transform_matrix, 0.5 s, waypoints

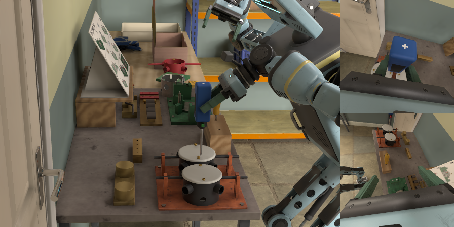R 324 -281 1171, 45 62 -64, 89 -24 40, 110. L 533 252 1091, 78 -12 -62, -15 -99 0, 42. Camera 950 1637 1630, -21 -91 -37, -98 22 2
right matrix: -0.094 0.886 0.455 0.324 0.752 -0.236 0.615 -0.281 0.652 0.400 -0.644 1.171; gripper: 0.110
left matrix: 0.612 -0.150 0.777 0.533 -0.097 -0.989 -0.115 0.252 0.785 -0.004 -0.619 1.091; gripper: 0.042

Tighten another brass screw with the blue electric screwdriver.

left matrix: 0.580 -0.332 0.744 0.530 -0.207 -0.943 -0.260 0.216 0.788 -0.003 -0.616 1.087; gripper: 0.031
